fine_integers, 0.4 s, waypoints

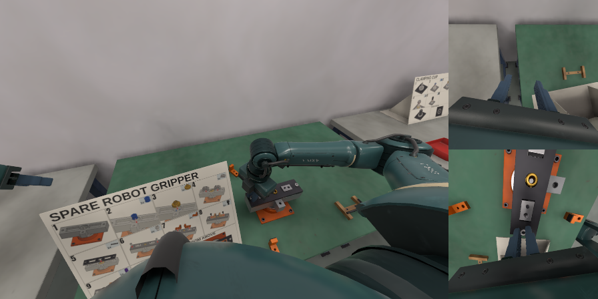R 338 -197 953, 0 0 -100, -93 -36 0, 11. L 467 376 1104, 47 -15 -87, -30 -95 1, 48. Base. Head -17 43. Camera 109 -24 1426, 70 -22 -68, -29 -96 0
33809,-19675,95329,25875,-17796,-14,1068,46676,37577,110379,29261,-4417,7683,4756,0,0,0,-2987,7494

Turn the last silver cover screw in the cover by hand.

33826,-19699,95335,25877,-17796,-15,2070,46676,37569,110399,29262,-4418,7687,4756,-1,5,1,-2982,7494
